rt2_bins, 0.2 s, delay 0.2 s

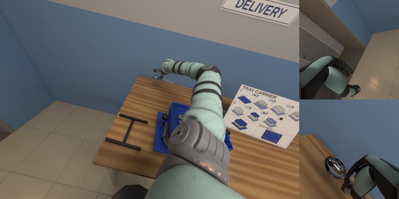R 438 -780 103, 6 -12 -99, 45 -89 13, 0, tips 15 30 91, 16 43 92, 6 38 53. L 456 431 222, 0 0 -100, -100 -4 0, 32, tips 12 -17 105, 18 -62 105, 4 -62 106. Base. Head -56 35. Camera 157 -74 513, 32 -68 -66, -81 -56 18

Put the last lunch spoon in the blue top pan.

0 118 149 153 128 128 128 253 128 128 128 128 128 128 128 128 128 128 128 128 128 128 128 154 128 128 128 128 128 128 128 128 128 128 128 128 128 128
